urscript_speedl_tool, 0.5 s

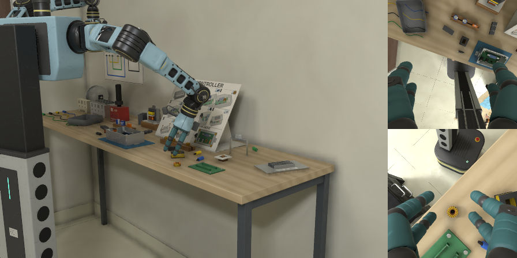R -82 391 1502, -43 90 4, 9 0 100, 51, tips 19 -34 131, 19 34 131, -19 34 131, -19 -34 131. L -476 45 2106, 0 100 0, 86 0 -50, 112, tips 19 66 131, 19 -66 131, -19 -66 131, -19 66 131. Base. Camera 461, 0 21 98, 100 1 0

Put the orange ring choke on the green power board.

speedl(in_tool([-0.019, 0.000, 0.033, 0.00, -0.02, 0.04]), a=5) # right
rq_move(169) # right
set_thumb([0.000, 0.015, 0.000]) # right
set_index([0.000, -0.016, 0.000]) # right
set_middle([0.000, -0.016, 0.000]) # right
set_ring([0.000, 0.016, 0.000]) # right
speedl(in_tool([0.000, 0.000, 0.000, 0.00, 0.00, 0.00]), a=5) # left
rq_move(0) # left
set_thumb([0.000, 0.000, 0.000]) # left
set_index([0.000, 0.000, 0.000]) # left
set_middle([0.000, 0.000, 0.000]) # left
set_ring([0.000, 0.000, 0.000]) # left
set_base([0.000, 0.000, 0.000])
